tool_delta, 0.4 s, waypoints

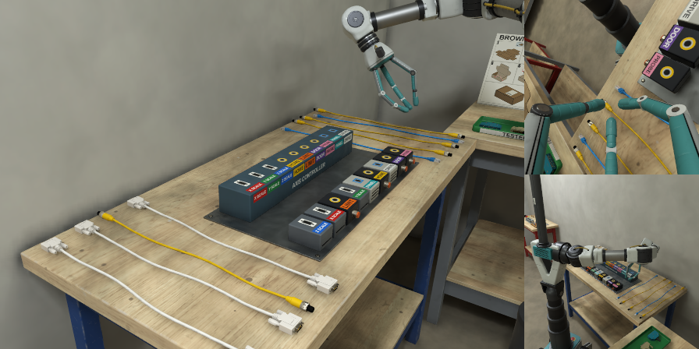R 428 379 1325, 54 76 -36, -64 65 42, 22, tips 0 -17 199, 15 8 200, -15 8 200. Base. Camera 532, 0 41 91, 100 0 0

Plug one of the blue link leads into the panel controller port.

R500542607522500500501t500500500i500500499m500500499 B500500500
